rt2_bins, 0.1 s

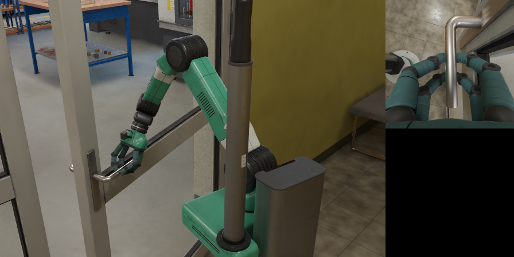R 484 223 1016, -14 53 -84, 88 46 15, 13, tips 19 -12 146, 18 16 145, -18 5 146, -18 -4 145. Camera -727 701 1775, 76 -49 -42, -54 -84 -1

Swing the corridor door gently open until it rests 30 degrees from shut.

0 116 121 128 128 128 132 255 128 128 128 128 128 128 128 128 128 128 128 128
